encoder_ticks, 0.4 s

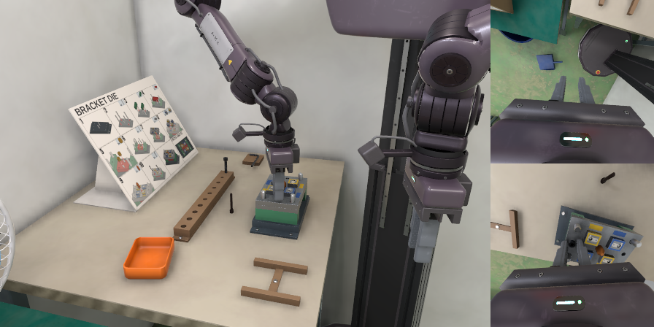R joints -4 69 -68 127 -30 -54 155, 131 -217 94, -1 1 -100, -75 -67 0, 17. L joints 86 37 -124 124 -60 -22 112, 299 139 185, 1 0 -100, -86 -50 0, 24. Torso joints 909. Camera 841 251 531, -72 -57 -39, -62 79 -1
2003,2837,1275,3490,1705,1433,3817,17,3032,2473,638,3455,1366,1799,3317,24,909

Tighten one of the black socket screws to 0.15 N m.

2057,2843,1209,3491,1727,1432,3407,17,3032,2473,638,3455,1366,1799,3317,24,909
